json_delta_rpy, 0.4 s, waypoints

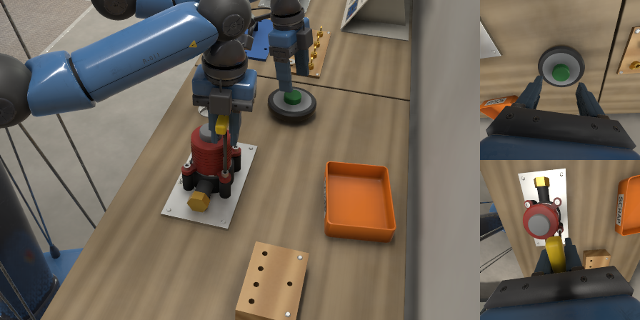R 449 109 161, 0 0 -100, 98 21 0, 22. L 489 412 94, 21 -5 -98, 21 98 0, 66. Base. Camera 692 -474 711, -25 67 -70, 93 36 2

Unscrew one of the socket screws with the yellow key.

{"right": {"position": {"x": 0.5, "y": 0.4, "z": -4.7}, "rotation": {"roll": -0.2, "pitch": -0.4, "yaw": -16.0}, "grip": 0.00}, "left": {"rotation": {"roll": 0.0, "pitch": 0.0, "yaw": 0.1}}}
